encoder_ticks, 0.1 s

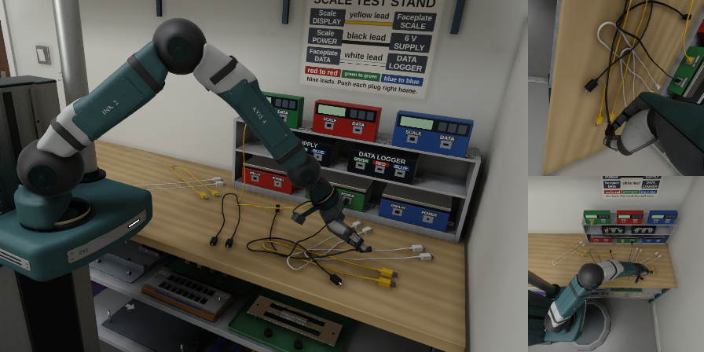R joints -36 41 99 -1 -106, 614 354 107, 87 -9 -49, -27 75 -60, 3, tips 15 34 124, 16 59 126, 7 45 63. Torso joints 638. Base. Camera 725 -454 584, -39 84 -37, 90 44 5
1641,2510,3175,2040,839,3,15,34,124,16,59,126,7,45,63,638,0,0,2048

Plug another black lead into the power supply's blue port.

1598,2474,3168,2102,754,0,16,49,120,18,44,120,7,45,63,638,0,0,2048
